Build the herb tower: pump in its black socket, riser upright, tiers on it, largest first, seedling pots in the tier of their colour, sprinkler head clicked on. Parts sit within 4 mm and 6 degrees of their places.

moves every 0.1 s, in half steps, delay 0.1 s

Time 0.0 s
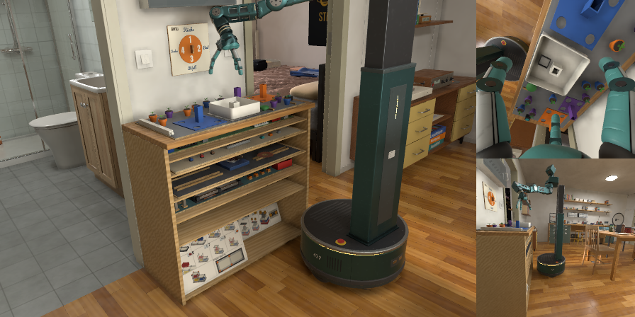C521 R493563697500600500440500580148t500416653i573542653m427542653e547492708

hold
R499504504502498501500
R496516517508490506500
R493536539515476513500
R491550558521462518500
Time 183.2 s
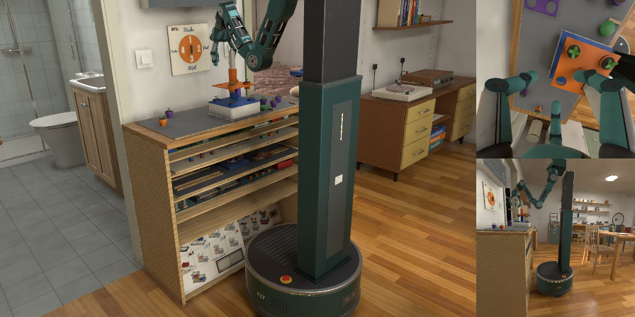C521 R478557717497600506550507413068t500458653i536521652m463521653e522548668

R400556439489470491500
R403556431492472491500
R403552428494472492500
R403550428495472493500
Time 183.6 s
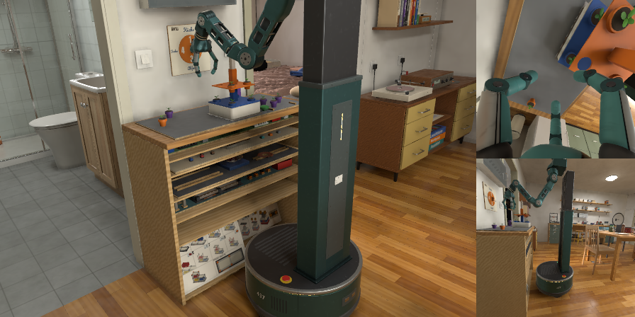C521 R458568704505600500566497425068t500458653i536521652m463521653e514545663

R403546428497472495500
R403542426500474494500
R404538421503474497500
R405538420504472498500
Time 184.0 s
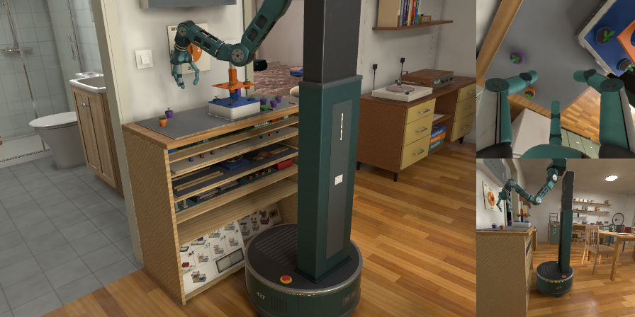C521 R438577689510599500579492440068t500458653i536521652m463521653e503540658

R413540421504472501500
R421542426504474501500
R441548440504480501500
R459552456503486503500
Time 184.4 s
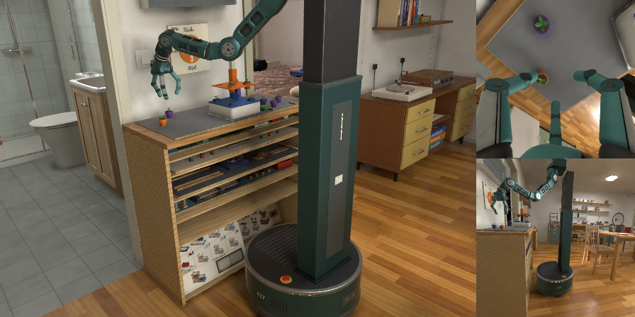C521 R422584675511599505589493454068t500458653i536521652m463521653e496534653

R479552476502492501500
R492544491
R500526500
R502510501
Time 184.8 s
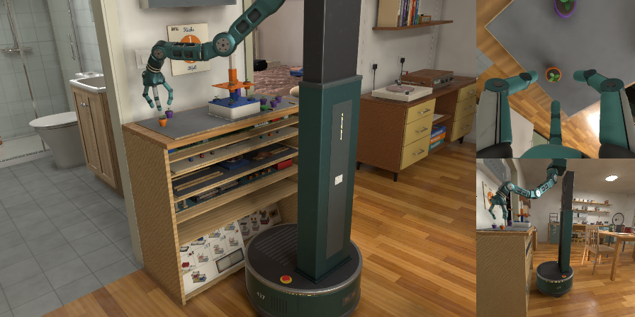C521 R416595669511599507592493460068t500458653i536521652m463521653e491531650

hold
hold
hold
R501518498t500505500i496498500m505497500
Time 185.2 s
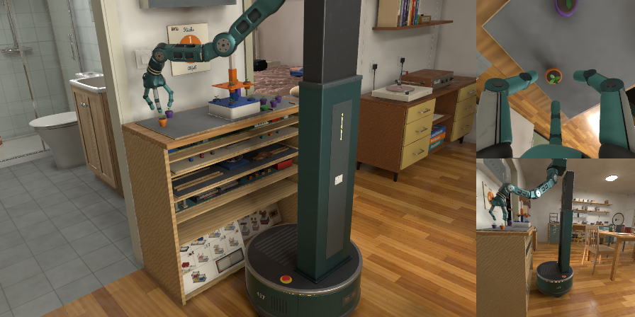C521 R416595669510599507592494460068t500458653i536521652m463521653e492531650

R501538498
R501546498t500506500i496498500
R498542499t500506500i496498500m505497500
R498536499t500506500i496498500m505497500
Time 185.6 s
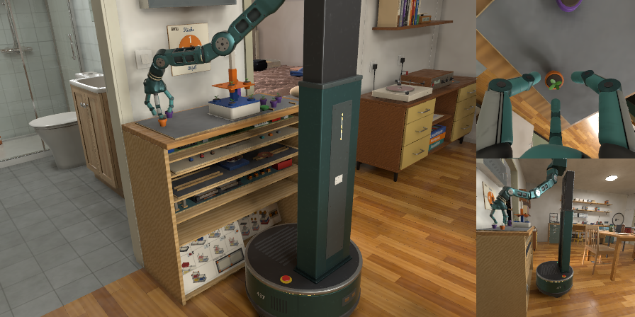C521 R416603669510599507592493460056t500464653i532519652m468518653e490529650

R500530500t500506500i496498500m505497500
R499518502t500506500i496498500m505497500
R500512500t500506500i496498500m505497500
Rt500506500i496498500m505497500
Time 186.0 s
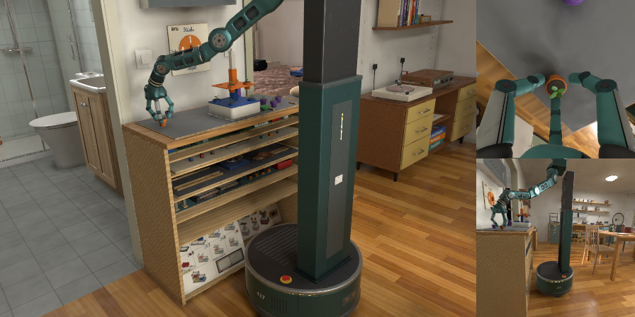C521 R416608669510599507592493460044t500471653i528516652m474515653e488526650

Rt500506500i496498500m505497500
Rt500506500i496498500m505497500
Rt500501500i496498500m502499500
Rt500503499i496498499m505497498
Rt500507497i492495497m509495496
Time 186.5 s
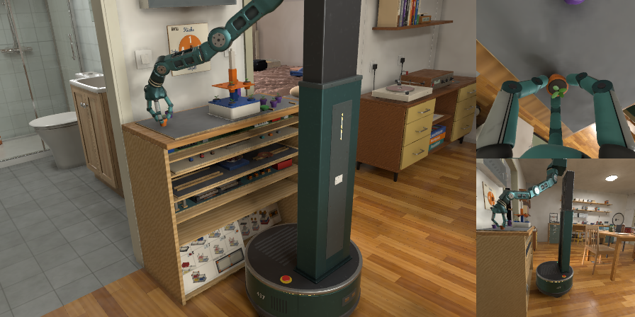C521 R416608669510599507592494460035t500476653i525514653m478513653e487526650

Rt500510496i489494495m512493494
hold
R500498500t500509496i489494495
R500490500
R500482500
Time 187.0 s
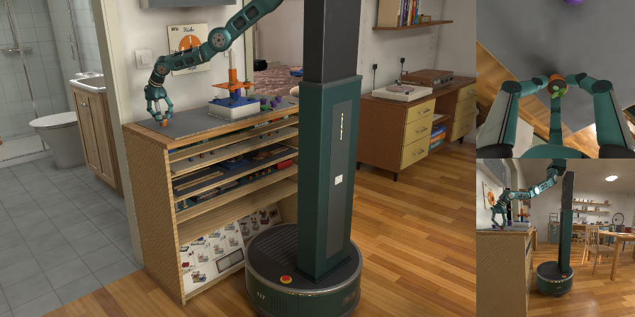C521 R416608669510599507592494460033t500477653i524514652m479512652e488526650

R500474500
R503468503500502500500
R511454509500506500500
R523444520500514497500
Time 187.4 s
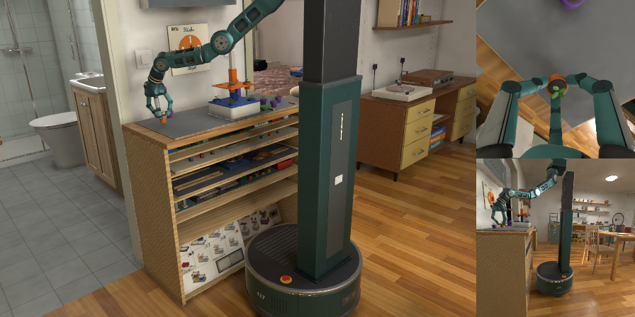C521 R416602669510599507591494459033t500478652i524514652m479512652e492531650

R544440538501526496500
R562440554501538496500
R576440562501546496500
R582438564503548497500
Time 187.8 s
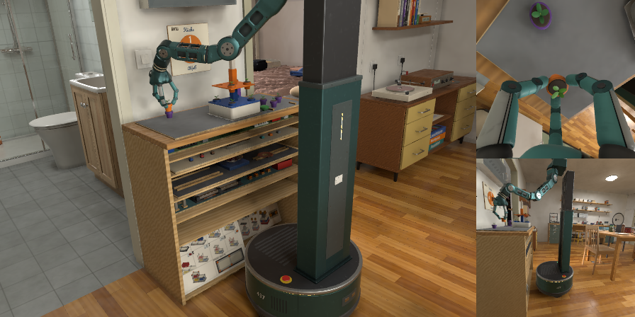C521 R426590678513599505581492442033t500478652i524514652m479512652e499537653

R586438565504550498500
R586440565503550500500
R588440564503552500500
R589442562504552501500
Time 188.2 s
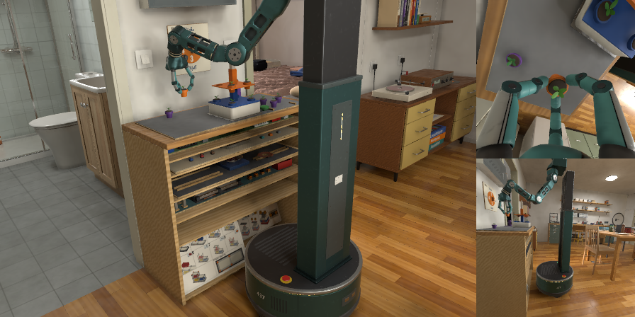C521 R442579689514599502559494420033t500478652i524514652m479512652e504541656

R592444559504552501500
R593446558503552503500
R593446558505552504500
R591454554503550505500
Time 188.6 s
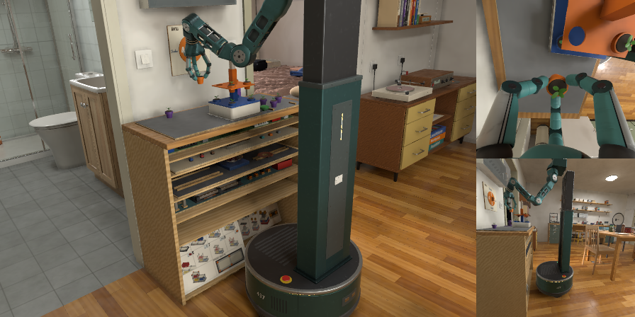C521 R463566702511599499522497402033t500478652i524514652m479512652e511544663

R580482536499544502500
R566510518494534498500
R539530505494520495500
R517536496495510496500
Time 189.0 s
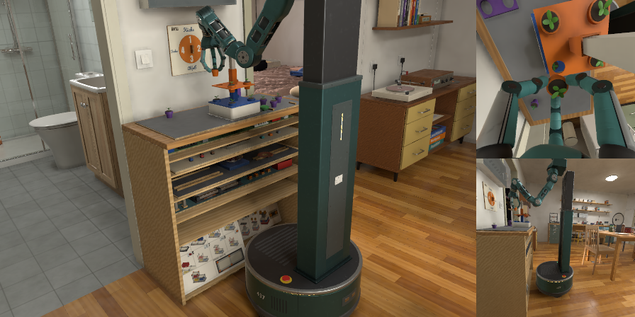C521 R478563709509599495494495400033t500478652i524514652m479512652e517546666

R504526495
hold
hold
hold
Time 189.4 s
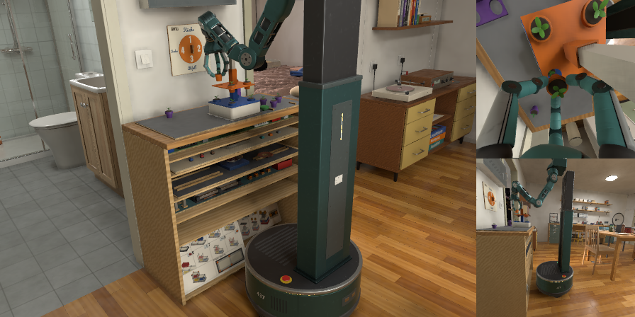C521 R479568708510599493491494401033t500478652i524514652m479512652e518547665

hold
R500512500
R500524500
R500530500
